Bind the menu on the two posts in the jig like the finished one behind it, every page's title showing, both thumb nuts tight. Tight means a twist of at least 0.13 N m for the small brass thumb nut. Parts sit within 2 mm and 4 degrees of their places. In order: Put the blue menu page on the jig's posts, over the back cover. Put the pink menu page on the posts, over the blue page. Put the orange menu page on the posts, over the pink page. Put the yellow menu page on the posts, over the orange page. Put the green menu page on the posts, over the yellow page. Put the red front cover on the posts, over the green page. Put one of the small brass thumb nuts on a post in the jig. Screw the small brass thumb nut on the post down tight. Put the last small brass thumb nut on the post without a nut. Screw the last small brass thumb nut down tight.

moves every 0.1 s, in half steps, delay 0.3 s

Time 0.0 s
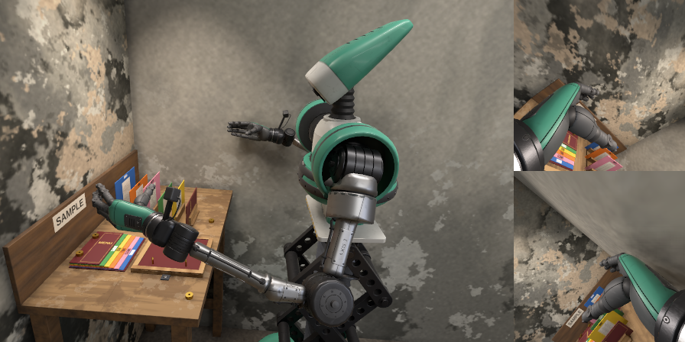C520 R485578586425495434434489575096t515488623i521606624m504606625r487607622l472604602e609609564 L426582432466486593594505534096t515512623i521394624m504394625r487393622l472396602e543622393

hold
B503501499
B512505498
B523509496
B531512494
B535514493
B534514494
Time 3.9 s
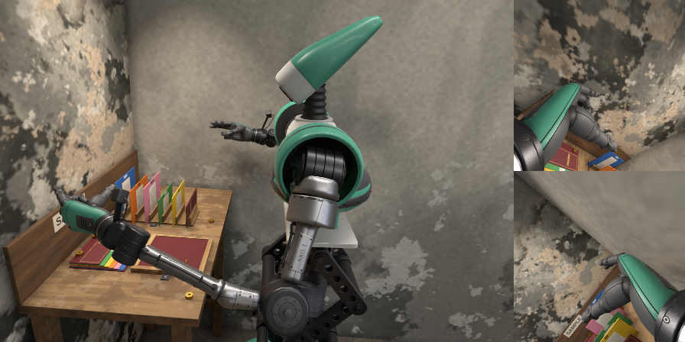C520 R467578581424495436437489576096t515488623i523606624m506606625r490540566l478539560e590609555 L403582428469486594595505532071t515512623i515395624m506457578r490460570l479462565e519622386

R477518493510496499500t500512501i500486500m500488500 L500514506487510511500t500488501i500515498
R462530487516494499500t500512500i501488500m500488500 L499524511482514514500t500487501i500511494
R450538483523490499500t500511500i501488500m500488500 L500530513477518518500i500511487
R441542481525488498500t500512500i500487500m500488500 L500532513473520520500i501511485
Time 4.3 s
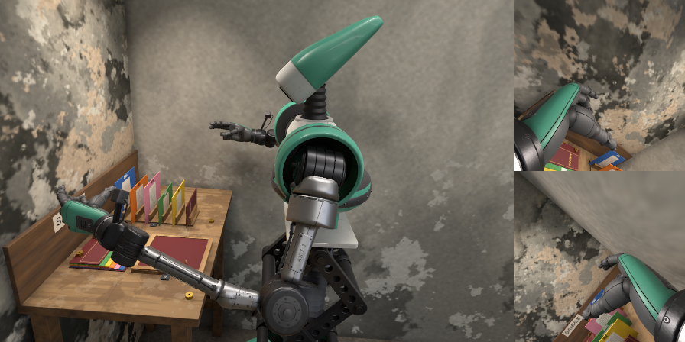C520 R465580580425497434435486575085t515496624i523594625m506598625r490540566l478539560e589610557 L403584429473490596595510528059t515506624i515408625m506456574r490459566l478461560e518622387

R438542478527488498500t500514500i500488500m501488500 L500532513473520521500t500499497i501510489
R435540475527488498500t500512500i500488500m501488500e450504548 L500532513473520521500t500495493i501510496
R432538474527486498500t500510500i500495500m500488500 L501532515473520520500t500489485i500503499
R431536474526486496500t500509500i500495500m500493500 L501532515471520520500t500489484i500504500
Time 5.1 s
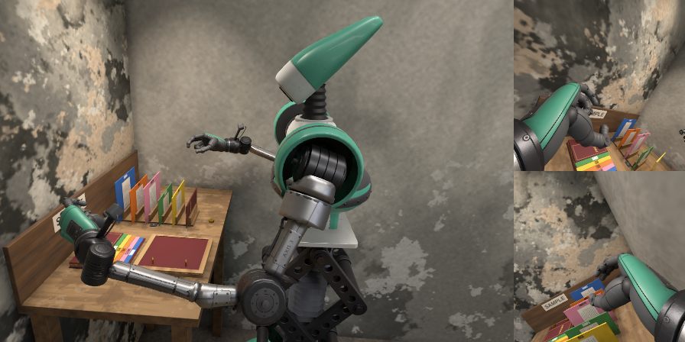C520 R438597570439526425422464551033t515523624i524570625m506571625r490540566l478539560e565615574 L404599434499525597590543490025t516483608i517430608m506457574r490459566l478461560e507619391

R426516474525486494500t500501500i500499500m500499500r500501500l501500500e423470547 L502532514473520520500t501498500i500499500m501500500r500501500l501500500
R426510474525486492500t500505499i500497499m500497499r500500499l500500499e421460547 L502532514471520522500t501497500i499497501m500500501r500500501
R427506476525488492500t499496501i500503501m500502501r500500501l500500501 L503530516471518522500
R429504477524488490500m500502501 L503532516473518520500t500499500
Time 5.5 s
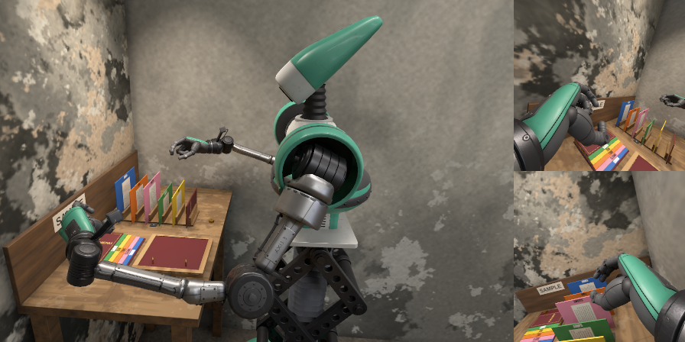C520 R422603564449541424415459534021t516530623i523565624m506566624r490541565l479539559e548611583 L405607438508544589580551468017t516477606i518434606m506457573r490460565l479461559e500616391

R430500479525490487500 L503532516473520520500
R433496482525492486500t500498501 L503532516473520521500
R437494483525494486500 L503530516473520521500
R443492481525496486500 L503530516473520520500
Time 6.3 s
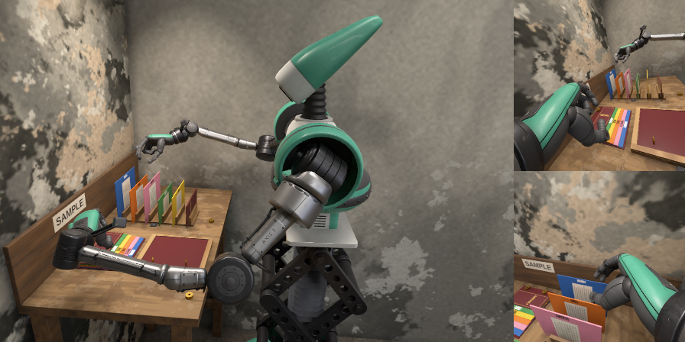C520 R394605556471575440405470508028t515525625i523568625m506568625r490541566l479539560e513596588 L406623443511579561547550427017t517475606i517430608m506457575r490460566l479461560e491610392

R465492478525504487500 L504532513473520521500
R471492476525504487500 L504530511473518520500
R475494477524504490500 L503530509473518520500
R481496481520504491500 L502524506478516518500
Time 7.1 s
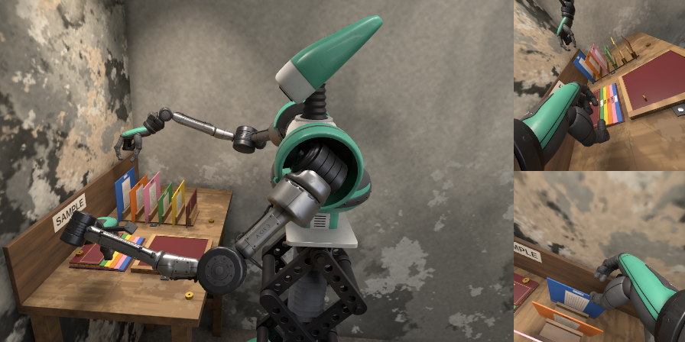C520 R381603548485594469401486505028t515525625i523568625m506568625r490541566l479539560e492587579 L407636446498596527513527405017t517475606i517430608m506457575r490460566l479461560e488607393

R500500500 L500498500
hold
hold
hold
R503506497t500506500i500495500m500495500
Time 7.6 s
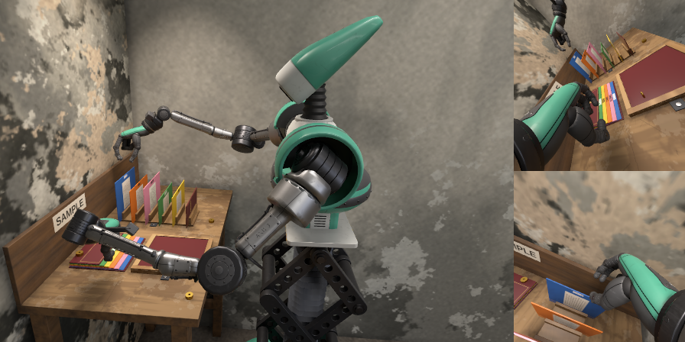C520 R381603548486594470401486505028t515525625i523568625m506568625r490541566l479539560e491586578 L407636447496597526512526404017t517475606i517430608m506457575r490460566l479461560e488607393

R504516492
R503530489500498500500t500506500i500495500m500495500
R504538486t500505500i500495500m500495500
R503544491t500505500i500495500m500495500
R503544495t500505500i500495500m500495500
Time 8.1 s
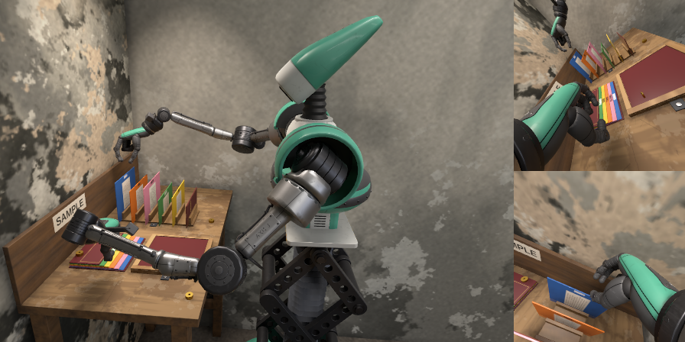C520 R382605547486594470401486504018t515530625i523564625m506564625r490541566l479539560e492588578 L407636447496597526512526404017t517475606i517430608m506457575r490460566l479461560e488607393

R501546497t500505500i500495500m500495500
R500544500t500505500i500494500m500495500
R500534500t500506500i500494500m500494500
R500522500t500506498i500497499m500497499
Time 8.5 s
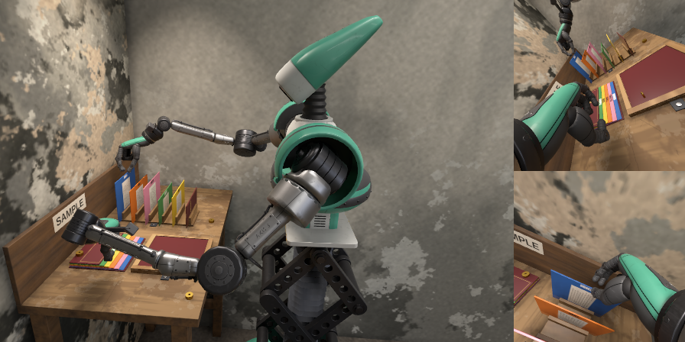C520 R382615545486594470401486504006t515536625i523558626m506558626r490541566l479539560e494592577 L407636447496597526512526404017t517475606i517430608m506457575r490460566l479461560e488607393

R502512499t502518493i498492496m499493496r500500498l500500498
R502508499t503529485i496486493m498487492r500500497
Rt504531484i496483492m498485491l501500497
Ri496482492m500484491r500500497
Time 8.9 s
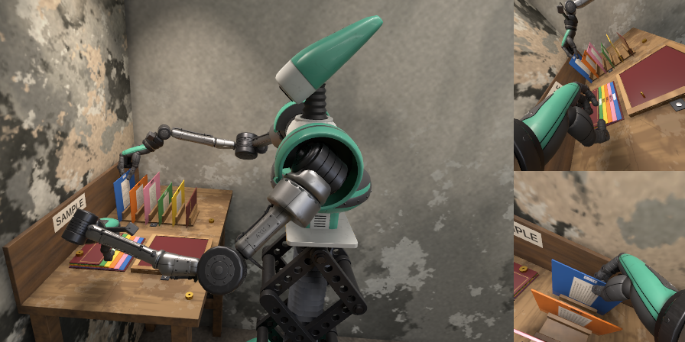C520 R382621545485594469401486504000t515540625i524554626m507553626r490541566l479539560e495594577 L407636447496597526512526404017t517475606i517430608m506457575r490460566l479461560e488607393

Rr500500497l501501498
Rt502530484i492484492m497485492r500500497l500500498
Rt501531483m496486492r500500497l500500498
hold
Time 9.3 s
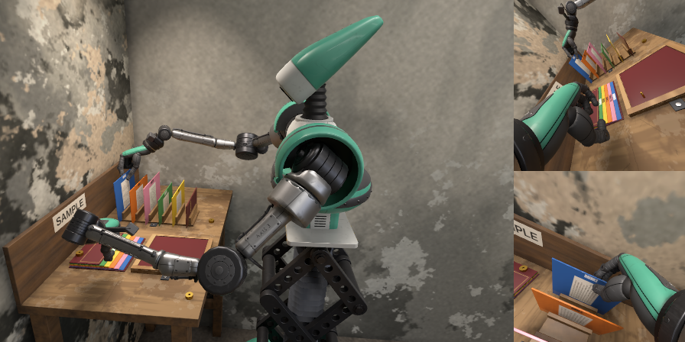C520 R382621545485594470401486504000t518541624i529553625m508552625r490540562l479539556e495594577 L407636447496597526512526404017t517475606i517430608m506457575r490460566l479461560e488607393

R499502503t504529485i501483492r500501497l500501498
R500490500
R499472498t503529485i502485493m497487492l500501498
R497444492498504501500t503528486i502486494r499501499
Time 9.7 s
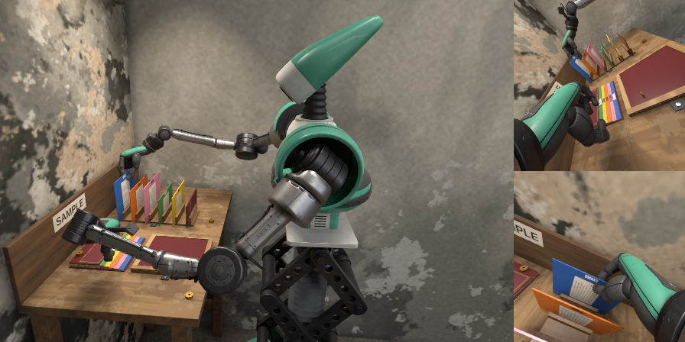C520 R382621545486594470401486504000t515542624i518553625m508553625r491540559l479540554e495594577 L407636446496597526512526404017t517475606i517430608m506457575r490460566l479461560e488607393

R496422489493508498500e484472503
R494406483488516496500t500528486i497487494r499501499l500501499
R495398478485522494500r500502499
R498398473482524491500t500527487
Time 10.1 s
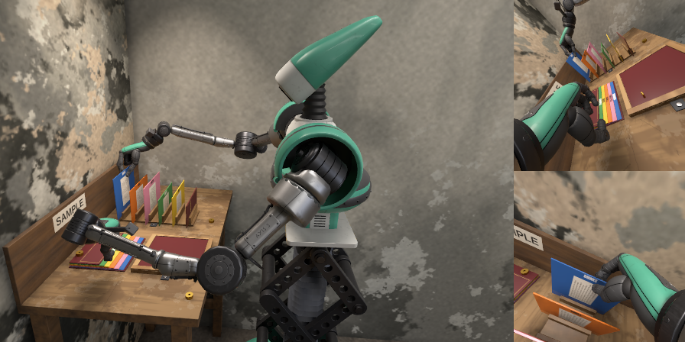C520 R382613544485594469401486506000t517541624i524553625m509553625r490542557l478541552e493590577 L407636447497597526512526404017t517475606i517430608m506457575r490460566l479461560e488607393

R503406470479526488500m496486492
R513422464478526484500
R523438461477526482500
R532456458479526482500
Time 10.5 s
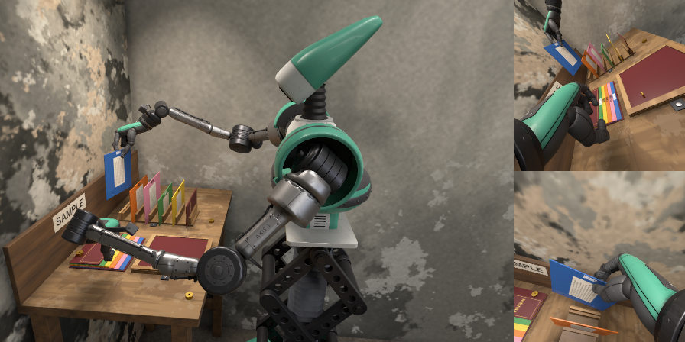C520 R381592539485590460403494523000t517541624i525553625m509553625r490543556l478542551e487583574 L407636447496597526512526404017t517475606i517430608m506457575r490460566l479461560e488607393

R541474457479524480500
R548492455477522480500
R555506455476524478500e507514502
R560518457478524478500
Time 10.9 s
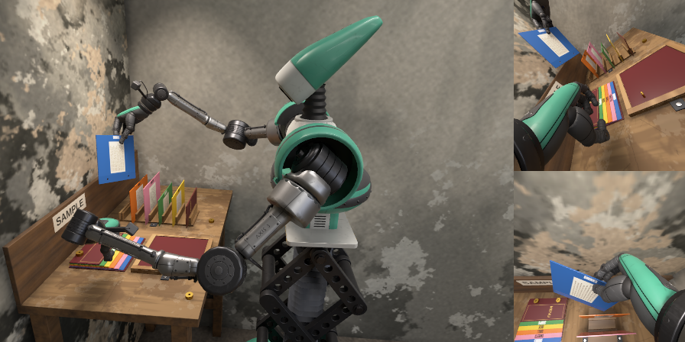C520 R387580530487585448410511542000t515541624i525553625m505553625r490543556l478542551e483581571 L407636447497597526512526404017t517475606i517430608m506457575r490460566l479461560e488607393

R563526456478522478500
R568536457478522478500
R572542455479524480500
R572548457477524480500
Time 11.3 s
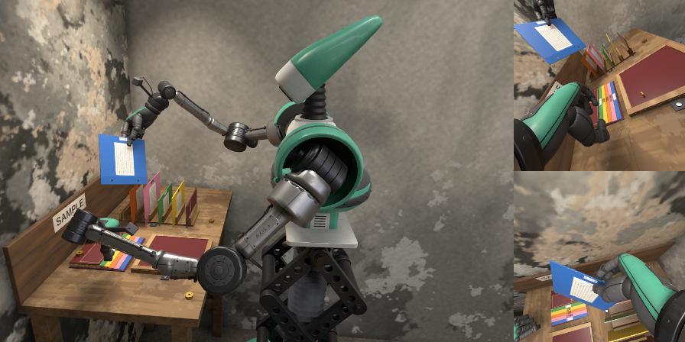C520 R399581520488577437422532553000t515541624i525553625m505553625r490543556l478542551e486586572 L407636447497597526512526404017t517475606i517430608m506457575r490460566l479461560e488607393

R573552459476524478500
R574556461476524478500
R574558461479522480500
R572562464479522480500
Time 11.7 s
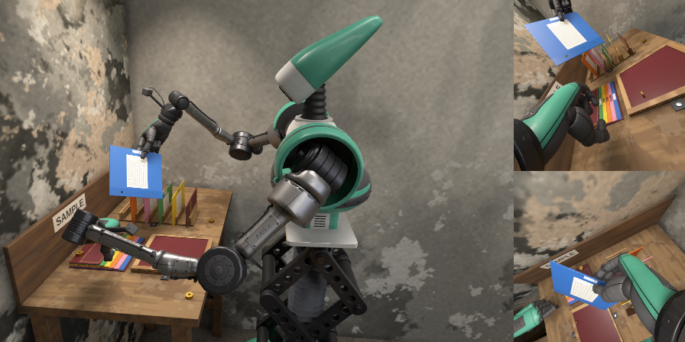C520 R414590510486567427439552559000t515541624i525553625m505553625r490543556l478542551e492596572 L407636447497597526512526404017t517475606i517430608m506457575r490460566l479461560e488607393

R568564465477524480500
R567568465477524480500e559546500
R563570469476524478500e561542501
R558572472476522478500
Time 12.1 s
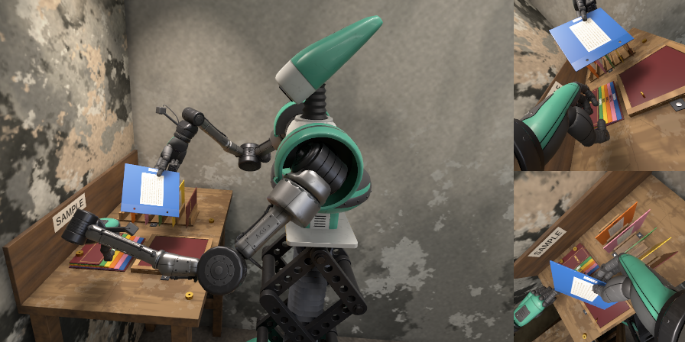C520 R429603501481556419458570558000t515541624i525553625m505553625r490543556l478542551e503608572 L407636447497597526512526404017t517475606i517430608m506457575r490460566l479461560e488607393

R553574474477522480500
R545576477477522480500
R537578479477518480500
R525566486480514483500
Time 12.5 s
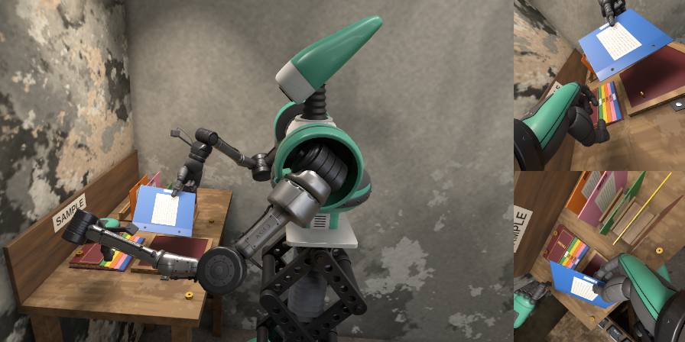C520 R442618494473544415480584550000t515541624i525552625m505553625r490543556l478542551e518617571 L407636447497597526512526404017t517475606i517430608m506457575r490460566l479461560e488607393

R514548491485510488500
R508526497491506492500
hold
R500500500500500500500
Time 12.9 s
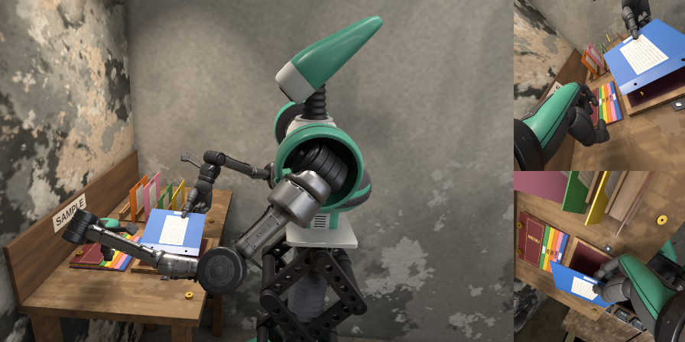C520 R448632490467534412497593537000t515541624i525552625m505553625r490543556l478542551e530622569 L407636447496597526512526404017t517475606i517430608m506457575r490460566l479461560e488607393

hold
hold
hold
hold
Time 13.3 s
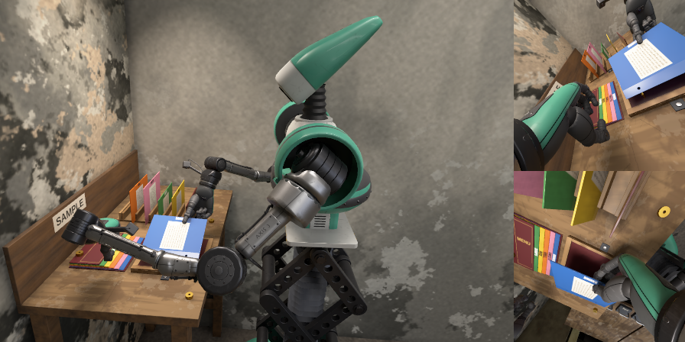C520 R449635490466533412500594535000t515541624i525552625m505553625r490543556l478542551e531622569 L407636447496597526512526404017t517475606i517430608m506457575r490460566l479461560e488607393

R500502500497500499500
R500508500495502497500
R501512502491502497500
R501516504489502497500t501527487i496486494
R501516504491502499500
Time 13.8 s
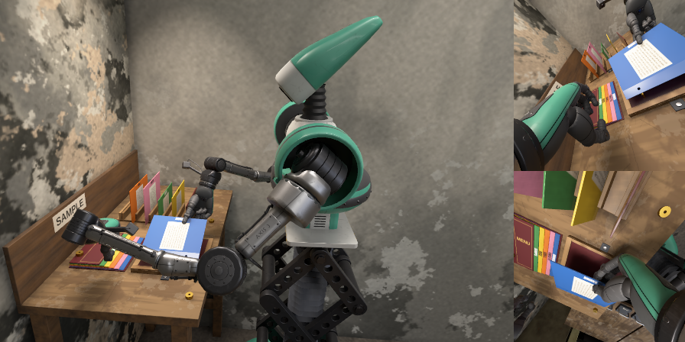C520 R448635490466532411501594534000t515541624i525552625m505553625r490543556l478542551e532622569 L407636447496597526512526404017t517475606i517430608m506457575r490460566l479461560e488607393

R501516502
R500516500497500499500
R499516498
R500518500
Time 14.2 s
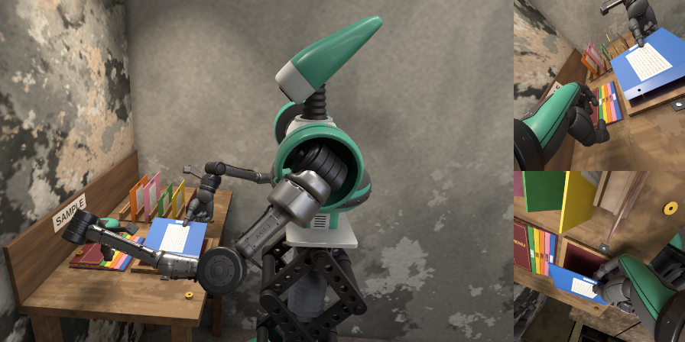C520 R449639491466527410502596528000t515541624i526551625m505553625r490543556l478542551e535623569 L407636447496597526512526404017t517475606i517430608m506457575r490460566l479461560e488607393

R502518499
R502514499
R500510500
Ri494487493
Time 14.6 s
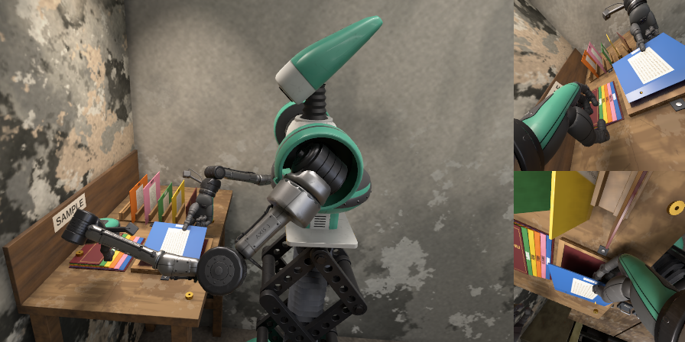C520 R449643490466526410503596527000t515541624i526551625m505553625r490543556l478542551e536623568 L407636447496597526512526404017t517475606i517430608m506457575r490460566l479461560e488607393

hold
hold
R501500502t501515494i497493497m500493496
R502500506502500499500t501500500i501500500m500499500
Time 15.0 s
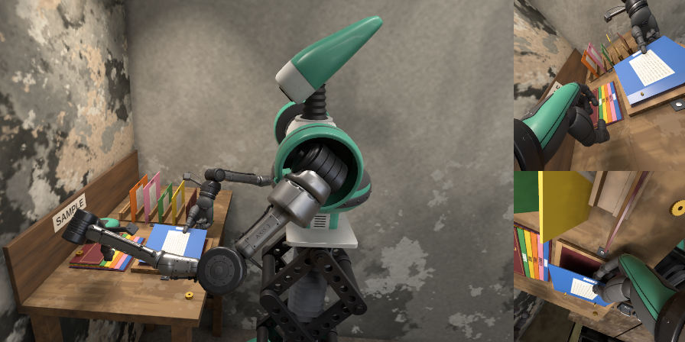C520 R449644490466526410503596527000t515541624i525551625m505553625r490543556l478542551e537623568 L407636447496597526512526404017t517475606i517430608m506457575r490460566l479461560e488607393

R502500512504500501500t500499500i501500500m500501500
R501498516506500500500t500499500i501501500m500502500
R503498522508500499500t500499500i500502500
R504498524510500499500t500498500i500502500m500503500
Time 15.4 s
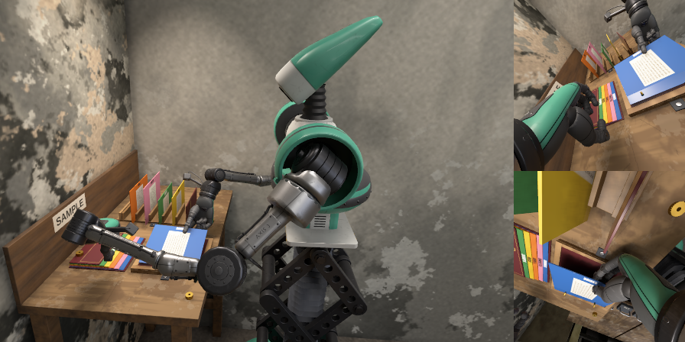C520 R449644491466528410503596528000t515538625i526553625m505554626r490543556l478542551e537623569 L407636446496597526512526404017t517475606i517430608m506457575r490460566l479461560e488607393

R504498524511500501500t500492500i500510500m500508500r500498504l500499503
R503494522511500501500t500491500i499511500m501509500r500499503
R502482520511496503500i499508500r500498506l501498505
R500464519513492506500i498503500m501503500r500499504l500499503
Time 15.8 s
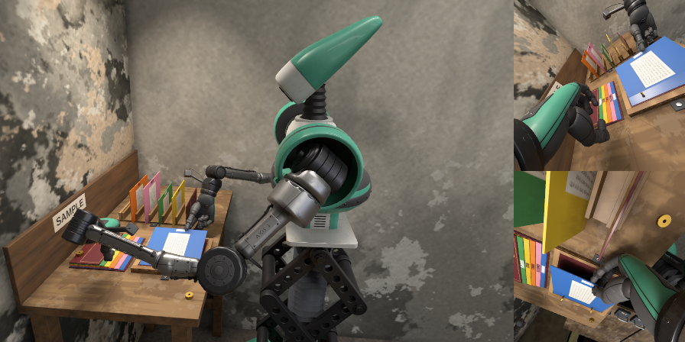C520 R449644496466534412503594535008t515535625i526557625m505558625r490543557l478542552e537621571 L407636447496597526512526404017t517475606i517430608m506457575r490460566l479461560e488607393

R499438515516486510500r500500504l500500503e470478525
R500416513516482511500r500500502l500500502e458474525
R499404509515480514500r500500502e452474520
R498406507515480514500r500500502l501500501
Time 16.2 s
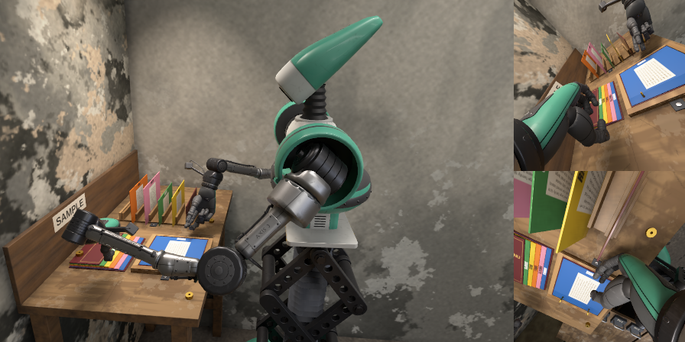C520 R450637501469541414497590544022t515528625i524565625m506565625r490541563l478540556e533618576 L407636447496597526512526404017t517475606i517430608m506457575r490460566l479461560e488607393

R498424507513482513500r500500502l501500501
R499444504509486510500r500499501
R501470502r500499501l500499501
R500490500501498502500
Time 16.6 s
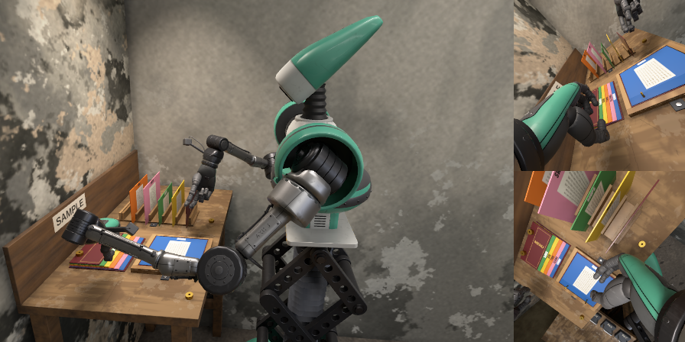C520 R450618503477548416481583553022t515528625i524565625m506565625r490541565l479540558e523613579 L407636447497597526512526404017t517475606i517430608m506457575r490460566l479461560e488607393

hold
R500500500
hold
R498500501501498502500
R491498503501494504500
